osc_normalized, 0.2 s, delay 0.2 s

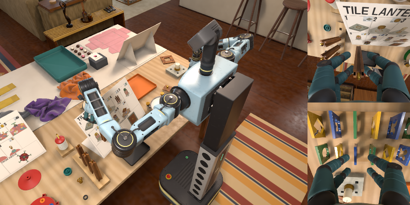R 358 -373 108, 1 0 -100, -2 100 0, 40, tips 19 -28 131, 19 28 131, -19 28 131, -19 -28 131. L 371 462 300, 1 1 -100, 20 -98 -1, 36, tips 19 26 131, 19 -26 131, -19 -16 130, -19 15 130. Base. Camera -331 764 1157, 48 -49 -72, -72 -69 -1

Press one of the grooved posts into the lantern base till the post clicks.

[0.000, 0.000, 0.000, 0.000, 0.000, 0.000, 0.28, 0.000, 0.000, 0.000, 0.000, 0.000, 0.000, 0.000, 0.000, 0.000, 0.000, 0.000, 0.000, -0.013, -0.348, -0.002, 0.012, 0.000, 0.124, 0.36, 0.000, 0.000, 0.000, 0.000, 0.000, 0.000, 0.000, 0.000, 0.000, 0.000, 0.000, 0.000, 0.000, 0.000, 0.000]
